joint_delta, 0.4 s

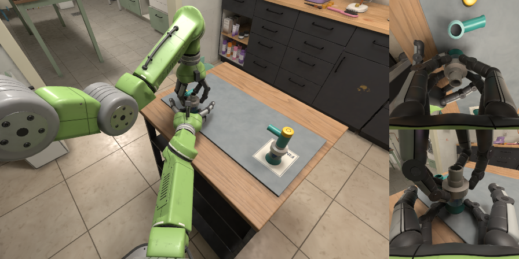R joints -48 21 -4 65 -51 -7 146, 556 296 45, 72 66 -21, 68 -73 -1, 126, tips 18 -78 145, 18 74 147, -18 28 150, -18 -25 150. L joints 13 18 28 67 64 -151 -142, 560 304 72, -1 -3 -100, 98 -22 0, 11, tips 20 15 144, 18 -12 144, -18 -24 146, -18 30 146. Torso joints 740. Base. Camera 211 -125 528, 43 51 -75, 76 -65 0

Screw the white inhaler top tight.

R500502499500498501502500t500500500i500500499m500496500r500503500 L500500500499501500501550t498524502i500473502m500487500r500512500 B500500500
